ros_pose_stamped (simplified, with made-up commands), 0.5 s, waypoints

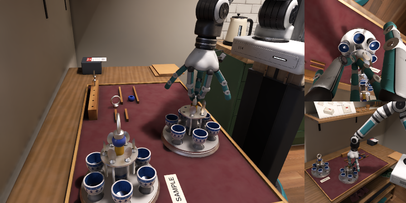R 532 128 152, 8 4 -100, 67 74 8, 3, tips 0 -10 148, 99 -32 140, 7 7 147, -6 6 149, -100 -33 139. Base. Camera 937 601 431, -42 -79 -45, -89 45 4
pose: {position: {x: 0.5316, y: 0.1280, z: 0.1521}, orientation: {x: 0.362, y: 0.931, z: 0.033, w: 0.032}}
gripper: {position: 0.0032}
thumb: {thumb_x: 0.0000, thumb_y: -0.0100, thumb_z: 0.1477}
index: {index_x: 0.0994, index_y: -0.0320, index_z: 0.1395}
middle: {middle_x: 0.0069, middle_y: 0.0073, middle_z: 0.1471}
ring: {ring_x: -0.0061, ring_y: 0.0063, ring_z: 0.1489}
little: {little_x: -0.0996, little_y: -0.0327, little_z: 0.1395}
base: {forward: 0.0000, left: 0.0000, turn_left: 0.000}

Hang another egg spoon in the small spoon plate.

pose: {position: {x: 0.5316, y: 0.1283, z: 0.1448}, orientation: {x: 0.362, y: 0.931, z: 0.032, w: 0.031}}
gripper: {position: 0.0000}
thumb: {thumb_x: 0.0000, thumb_y: -0.0058, thumb_z: 0.1458}
index: {index_x: 0.0993, index_y: -0.0319, index_z: 0.1396}
middle: {middle_x: 0.0041, middle_y: 0.0048, middle_z: 0.1453}
ring: {ring_x: -0.0025, ring_y: 0.0015, ring_z: 0.1458}
little: {little_x: -0.1001, little_y: -0.0327, little_z: 0.1387}
base: {forward: 0.0000, left: 0.0001, turn_left: 0.000}
